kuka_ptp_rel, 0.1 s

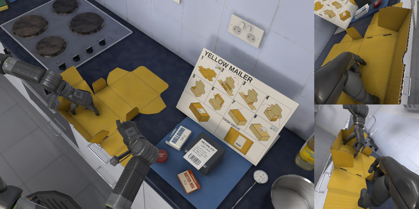R joints 41 59 -33 89 115 -65 -61, 482 -269 81, 15 35 -93, 32 87 38, 28, tips 16 17 107, 16 77 108, 6 44 74, -10 40 66, -22 39 60. L joints 75 26 -87 97 59 -53 26, 480 -27 15, 2 -1 -100, -63 77 -2, 64, tips 15 9 123, 15 -96 126, 6 -44 74, -10 -40 66, -21 -39 59. Torso joints 342. Base. Camera 99 -774 1108, 46 40 -80, 67 -75 1

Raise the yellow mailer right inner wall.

R: PTP_REL {A1 -7.32, A2 3.83, A3 3.04, A4 3.73, A5 3.32, A6 4.38, A7 -2.73}
R: GRIP(28.0)
L: GRIP(61.9)
